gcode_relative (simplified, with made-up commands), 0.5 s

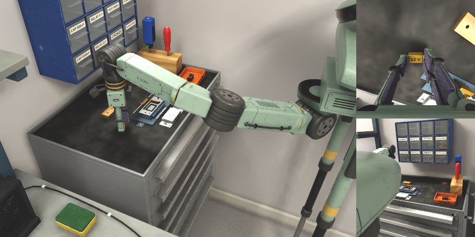R 827 192 38, -1 0 -100, 40 -92 -1, 33. Base. Camera 347 948 734, 27 -74 -61, -94 -34 0

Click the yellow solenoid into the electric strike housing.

G91 G1 X-31.2 Y-79.6 Z47.1 A0.8 B0.5 C-20.7 S0.0
